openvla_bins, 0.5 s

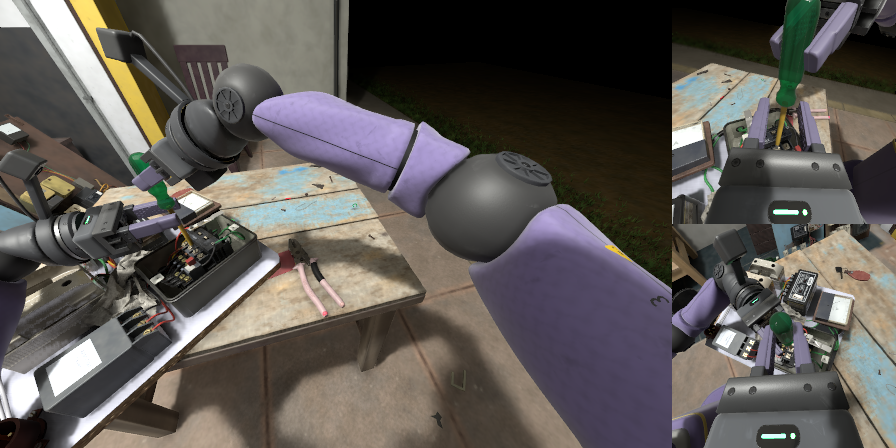R -233 -62 287, -86 28 42, 15 -66 74, 19. L -244 -16 328, 89 -31 34, 46 60 -65, 32. Camera 934, 0 -74 -68

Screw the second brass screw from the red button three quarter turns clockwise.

128 128 128 128 128 128 0 128 124 124 127 79 85 122
